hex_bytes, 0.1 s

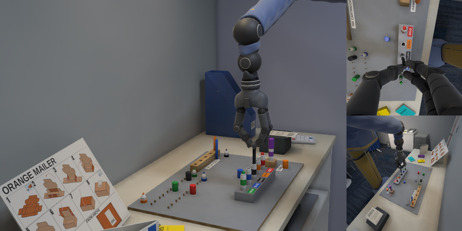R 254 428 1430, 6 100 -3, 89 -6 -46, 0, tips 0 -13 177, 15 11 178, -15 7 177. Base. Camera 603, -1 23 97, 100 3 0

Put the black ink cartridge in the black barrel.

7FD7F384D7E680C801FFF800800800800800800800800800800800800
